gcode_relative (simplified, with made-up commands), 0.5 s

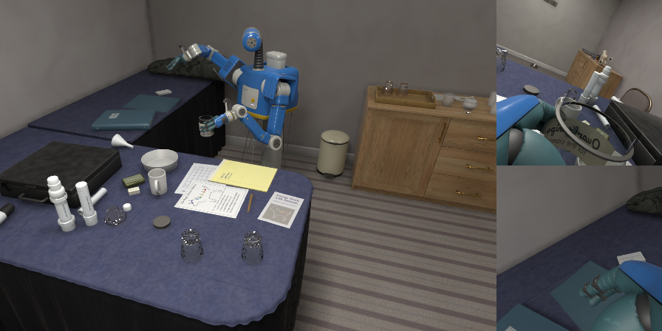R 426 -493 1206, 79 -17 -59, -34 -92 -18, 96, tips 15 -12 123, 21 106 124, 4 106 125. L 595 138 1045, 62 -69 -37, -74 -67 0, 62, tips 15 -9 124, 21 -84 125, 4 -87 125. Base. Camera 1560 1586 1821, -57 -64 -51, -75 66 2

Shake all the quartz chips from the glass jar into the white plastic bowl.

T1 G91 G1 X0.0 Y0.3 Z0.1
T2 G91 G1 X0.0 Y0.0 Z0.0 A0.0 B0.0 C0.0 S47.3
M100 (base) 87.0 -96.0 7.1
